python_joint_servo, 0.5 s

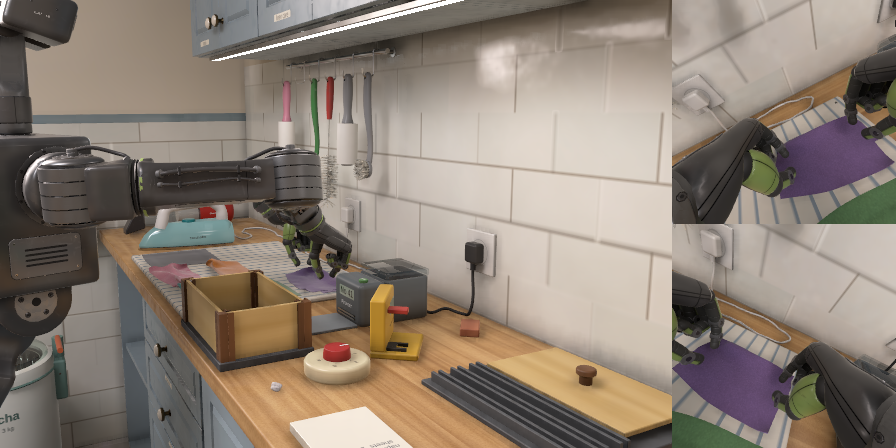R joints 93 32 -104 89 -125 57 -87, 618 -108 52, 7 26 -96, 96 -27 0, 5, tips 16 32 123, 16 61 125, 6 44 73, -10 40 65, -21 39 58. L joints 73 17 -69 63 63 -58 32, 652 20 53, -8 -25 -96, -96 28 0, 7, tips 16 -32 123, 16 -63 124, 6 -44 73, -10 -40 65, -21 -39 59. Torso joints 435. Base. Camera -303 -1184 406, 65 74 -17, 75 -66 -1
right.servo_j([1.615, 0.557, -1.816, 1.548, -2.181, 0.989, -1.527])
right.gripper.move(0.005)
right.move_thumb(0.016, 0.032, 0.123)
right.move_index(0.016, 0.061, 0.125)
right.move_middle(0.006, 0.044, 0.073)
right.move_ring(-0.010, 0.040, 0.065)
right.move_little(-0.021, 0.039, 0.058)
left.servo_j([1.279, 0.297, -1.196, 1.108, 1.104, -1.006, 0.566])
left.gripper.move(0.007)
left.move_thumb(0.016, -0.032, 0.123)
left.move_index(0.016, -0.063, 0.124)
left.move_middle(0.006, -0.044, 0.073)
left.move_ring(-0.010, -0.040, 0.065)
left.move_little(-0.021, -0.039, 0.059)
torso.move(0.435)
base.move(0.000, 0.000, 0.000)

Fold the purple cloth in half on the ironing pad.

right.servo_j([1.584, 0.553, -1.825, 1.541, -2.219, 0.967, -1.505])
right.gripper.move(0.000)
right.move_thumb(0.015, 0.035, 0.124)
right.move_index(0.016, 0.058, 0.126)
right.move_middle(0.006, 0.043, 0.074)
right.move_ring(-0.011, 0.040, 0.066)
right.move_little(-0.021, 0.040, 0.059)
left.servo_j([1.252, 0.296, -1.201, 1.102, 1.088, -0.979, 0.562])
left.gripper.move(0.000)
left.move_thumb(0.015, -0.035, 0.124)
left.move_index(0.016, -0.056, 0.125)
left.move_middle(0.005, -0.044, 0.074)
left.move_ring(-0.010, -0.040, 0.067)
